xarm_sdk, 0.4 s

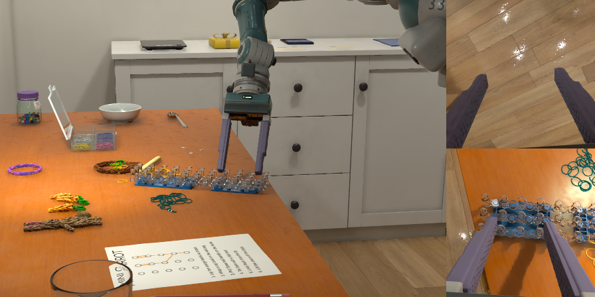R 420 -254 35, 56 25 -79, 40 -91 0, 56. L 392 300 40, 4 -4 -100, -92 -38 -2, 80. Camera 1454 477 396, -78 -58 -25, -60 80 0
right.set_servo_cartesian([419.7, -254.3, 35.4, -179.8, -38.1, 23.7])
right.set_gripper_position(591)
left.set_servo_cartesian([392.1, 299.6, 40.2, -178.6, -2.8, -67.7])
left.set_gripper_position(850)

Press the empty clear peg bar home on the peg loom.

right.set_servo_cartesian([419.6, -254.0, 35.2, -179.8, -38.0, 23.6])
right.set_gripper_position(491)
left.set_servo_cartesian([391.9, 299.6, 40.2, -178.6, -2.8, -67.7])
